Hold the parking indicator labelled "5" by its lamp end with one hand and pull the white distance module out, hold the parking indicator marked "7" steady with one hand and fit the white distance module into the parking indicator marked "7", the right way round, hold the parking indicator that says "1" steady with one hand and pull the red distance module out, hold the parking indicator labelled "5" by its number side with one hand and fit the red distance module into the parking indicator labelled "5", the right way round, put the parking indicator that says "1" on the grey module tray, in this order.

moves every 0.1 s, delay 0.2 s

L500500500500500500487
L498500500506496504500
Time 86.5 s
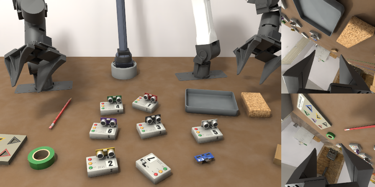C530 R422595414517567427561550561075 L582597438470564430593537494075

L495499499514489510500
L491499497524481516500
L487498493531475520500
L484498488536471521500
L481499486539466520500
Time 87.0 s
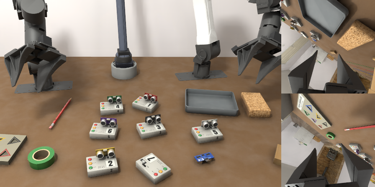C530 R422595414517567427561550561075 L580597437469568434590544503062

R501501501 L479501483541463518500
R501502502501501499500 L479501480542460515500
R501502503505504495500 L479503476542458511500
R502502506511509490500 L478505473541456507500
R501503507517516485500 L477508472539454502500
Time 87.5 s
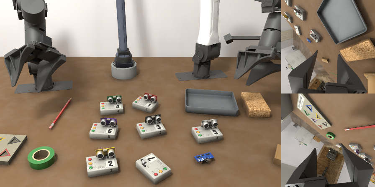C530 R422595414517567427561550561075 L572596430469584455572551546062

R502501508521521481500 L476510471537452497500
R502499507524526478500 L476513470535450493500
R503500508526530477500 L476515467532449488500
R503501509528532477500 L476518466527449484500
R504499508527533477500 L475520466523449480500
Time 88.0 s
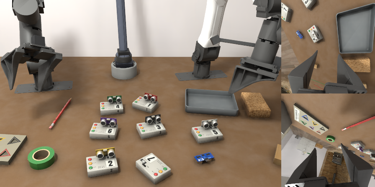C530 R421596414514576437578531555075 L562598419481596480542526587062

R504498507525532478500 L475521467518452478500
R503497505523530480500 L475520469513455476500
R503496504521528482500 L478519471508462478500
R503496502518524485500 L482519475504469480500
R504495501515521487500 L488522482502477484500
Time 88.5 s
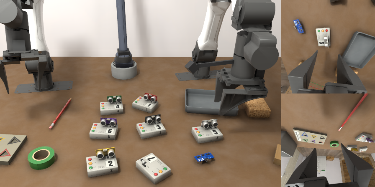C530 R420596414512589455596501528075 L550604406504600498500502600062

R504496500512517489500 L495526489501485489500
R503496500509513491500 L500525495
R503496499506509494500 L502520498502495495500
hold
hold
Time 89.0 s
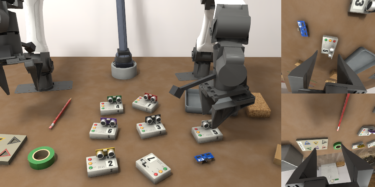C530 R420596414514593466599487507075 L545610401517599503480501598062

R503495498
hold
hold
R502496498500501498500 L500509499499499498500
L499508496496498499500
L498510496494498499500
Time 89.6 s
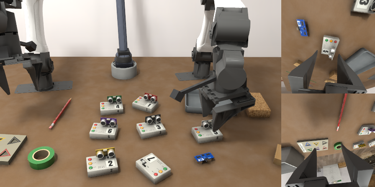C530 R420596414514593468599486504075 L545611401518598503479500598062

L497512497
L496517498495499499500
L496524499497500498500
L497527500499500498500
L499526501
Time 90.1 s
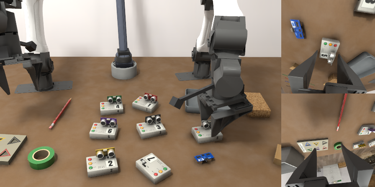C530 R420596414514593467599486504075 L545617401518598503478501597062

L500522501500499498500
L501518501501499498500
L501515502
hold
hold
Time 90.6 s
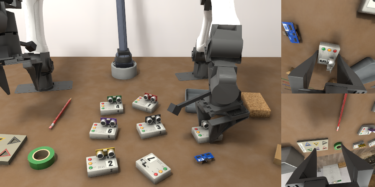C530 R420596414514593467599486504075 L544622402518598502478502597062

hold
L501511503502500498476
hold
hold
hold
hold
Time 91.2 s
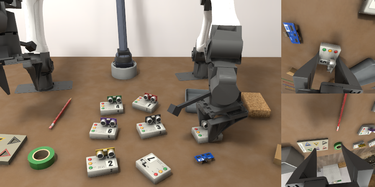C530 R420596414514593467599486504075 L544622401518598501478503597050

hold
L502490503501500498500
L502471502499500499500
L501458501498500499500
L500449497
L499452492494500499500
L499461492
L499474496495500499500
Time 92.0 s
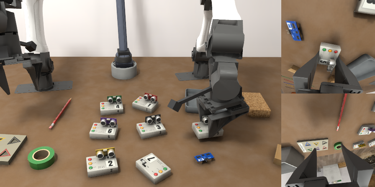C530 R420596414514593467599486504075 L544617401518598503478502597050

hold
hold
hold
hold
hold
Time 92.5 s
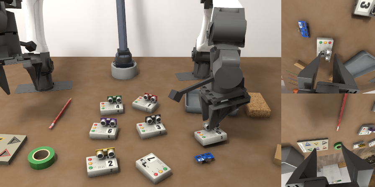C530 R420596414514593467599486504075 L544612400518598500478504597038

R500500500500500500500 L500500500500500500500
hold
hold
hold
hold
hold
hold
L500500500
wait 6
L499500491498494506524
L499501483497489512500
L501507483498486515500
L505514484499485515500
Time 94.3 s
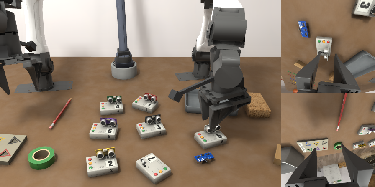C530 R420596414514593467599486504075 L544612400517598500477504597054

L506519487500487512500
L503522492
L499520497501495505500
L497517501
hold
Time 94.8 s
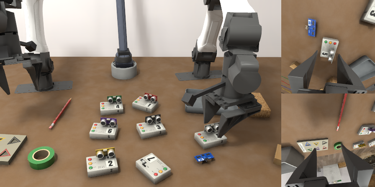C530 R420596414514593467599486504075 L546614396505600500464502593062

hold
hold
hold
L498515501
L497519500501499502500
L496524500
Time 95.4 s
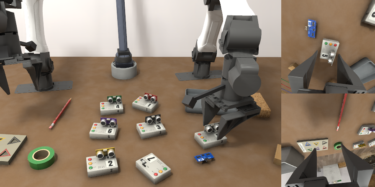C530 R420596414514593467599486504075 L546615396504600499463502593062

L495528502
L495529503502500502500
L496526503
L496522503502500501500
hold
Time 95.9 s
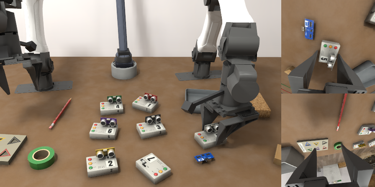C530 R420596414514593467599486504075 L545620396504600499464502593062

L497513502502500501500
hold
hold
hold
L497511503503500501476
hold
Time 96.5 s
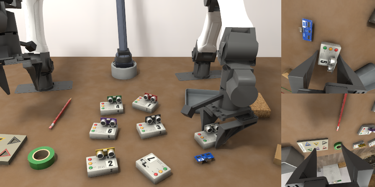C530 R420596414514593467599486504075 L545622396504600499464502593062

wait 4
L498489504501500501500
L498469504500500501500
L498456504499500501500
L498448502
L498451496495500502500
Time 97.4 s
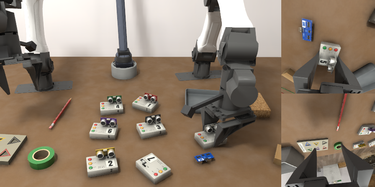C530 R420596414514593467599486504075 L545622397504600500464502593050

L497461494494500502500
hold
hold
L497487498
hold
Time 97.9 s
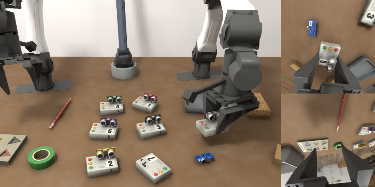C530 R420596414514593467599486504075 L545612397504600498464503593050

L495486497497501501500
L485482498496508501500
L473476499495516501500
L456468500492525501500
L441463501490533501500
L427465504491539501500
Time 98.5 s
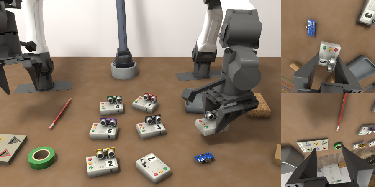C530 R420596414514593467599486504075 L544611397504600499466502594050

L419469508492544501500
L415471514493547501500
L414476523495550500500
L416485535497551498500
L419493544499552497500
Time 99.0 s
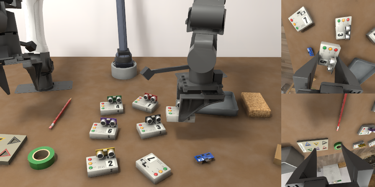C530 R420596414514593467599486504075 L520602398500599488506512599050

L424499552500552496500
L429503555501552495500
L433507560501552495500
L436511564501552494500
L440515570502551493500
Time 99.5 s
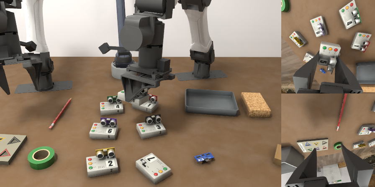C530 R420596414514593467599486504075 L490597411494599485559516579050

L445517574503551492500
L454519573504549492500
L464523571504546491500
L475532566504541491500
L481540558504535492500
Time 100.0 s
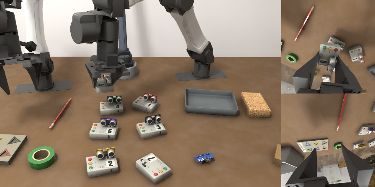C530 R420596414514593467599486504075 L467600435492599490594511533050

L487546543503526494500
L491552529
L496553516
L498549507501505498500
L500541502
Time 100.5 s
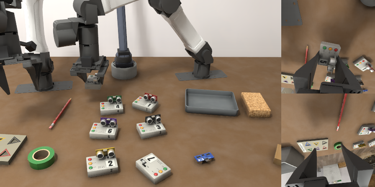C530 R420596414514593467599486504075 L459610456497600495600503495050

L500533501500502499500
L501525501
L501519501501501499500
hold
L502518501501501498500
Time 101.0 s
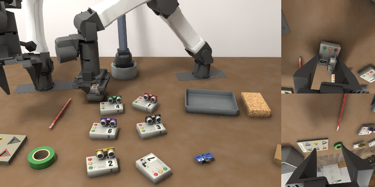C530 R420596414514593467599486504075 L460621458499600496600501492050

hold
hold
L500500500500500500500
hold
hold
hold
L500500500
hold
hold
hold
L500500500500500500511
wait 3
R500500500500500500460
R500500500500500500460 L502495500501501498500
R500500500500500500460 L505488499502501496500
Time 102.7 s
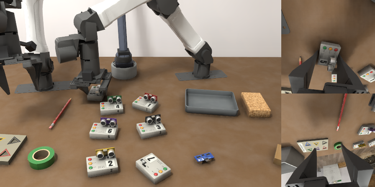C530 R420596414514593467599486504075 L460621458499600496600501492061

R500500501501500500482 L506480496501501495500
R501500503501501499500 L504473491499501496500
R511501506506502497500 L502471489492500498500
R526501510514504493500 L499471488482498500500
R542504516523506491500 L496475490471497501500
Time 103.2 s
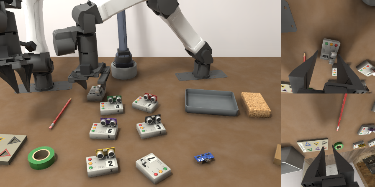C530 R420596414514593467599486505025 L459614457498600496600501492061

R556506521532507489500 L491474494459496505500
R564505526538509491500 L489471503451496509500
R568503533543511494500 L489470509448497513500
R567501537545512499500 L491474509450496516500
R565499538545512504500 L493478506456496517500
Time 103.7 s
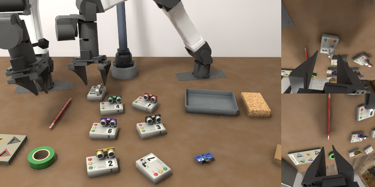C530 R433599418520598492598480498025 L459609458500594466600497491061

R560499537542512508500 L495487502465496516500
R556499534538511511500 L495497500475497514500
R548500531532510512500 L496510497484497509500
R540499528527508512500 L500523495490498504500
R529496526521507510500 L502524495494498501500
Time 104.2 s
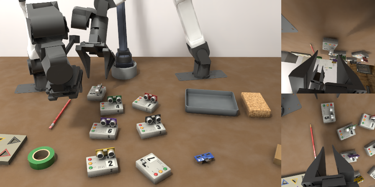C530 R454602429515592535598490485025 L460608465490574433599503489061

R517492526515505507500 L503520495
R508491522 L502516497497499499500
R504491516506503503500
hold
R501494508503502501500
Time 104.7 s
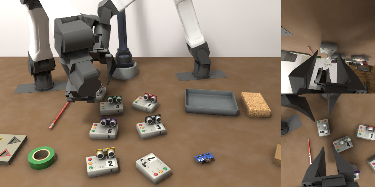C530 R462602437508585552598503481025 L460613464490571430599504490061

hold
hold
L497506493497497500500
L494505489496496501500
L496512489
L498519491497496500500
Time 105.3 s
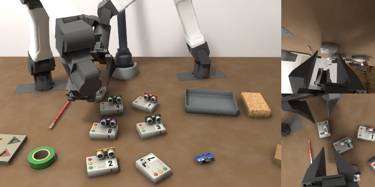C530 R462601437507585552598504481025 L460614464490570430599504490061

L499520493498497500500
L502521494
L505520494498497498500
hold
L505513494
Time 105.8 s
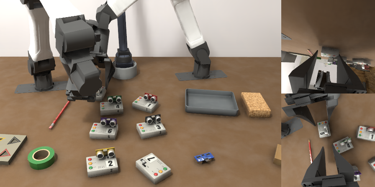C530 R462601437507585552598504481025 L459618463491570429600504491061

hold
hold
hold
L505509494498498498478
hold
hold
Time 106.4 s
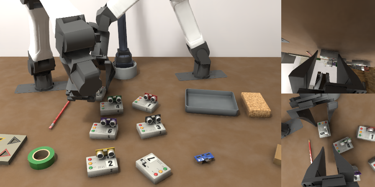C530 R462601437507585552598504481025 L459619463491570429600504492061

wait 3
R504501508500502499500
R507507510499501498500
R509511514498501497500
R511513516
R511512515497501496500
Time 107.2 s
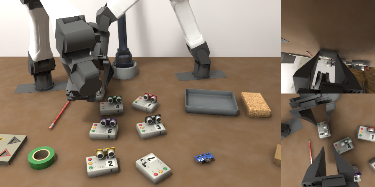C530 R462602438506584553598505481025 L459619463491569429600504492050

R510511515497501496500
R509511516498501497500
R507511518
R507510519499501497500
R506509519
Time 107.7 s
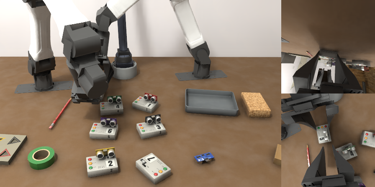C530 R463607444505584553598505483025 L459619463491569429600504492050

R506509517498501496500
R506510515498501497500
R506512513499501497500
R506513511500501498500
R505511508
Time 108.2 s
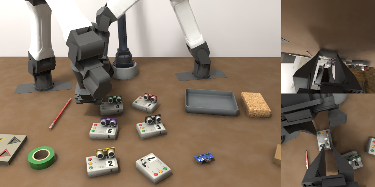C530 R463612451504584554599505484025 L459619463491569429600504492050

R504507506501502499500
hold
hold
R503502504
hold
